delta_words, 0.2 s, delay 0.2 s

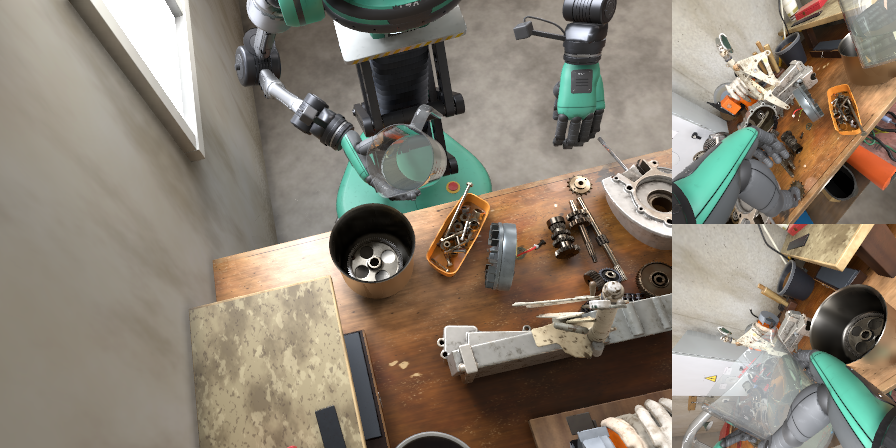R 8 878 519, 99 -8 -7, -3 45 -89, 96, tips 15 -13 122, 20 112 119, 3 104 126, -13 103 122, -28 101 104. L 288 919 593, 0 100 1, 8 -1 100, 42, tips 15 -18 124, 20 -75 126, 4 -76 125, -12 -76 122, -28 -78 109. Camera 1107, -14 90 41, 99 15 0

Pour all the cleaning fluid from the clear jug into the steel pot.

R down 3 away 4 tipaway 7 ccw 1 tipright 3 close 5t500515502i500485505m502481500r500496501l500500500 L right 0m500500500l500500500
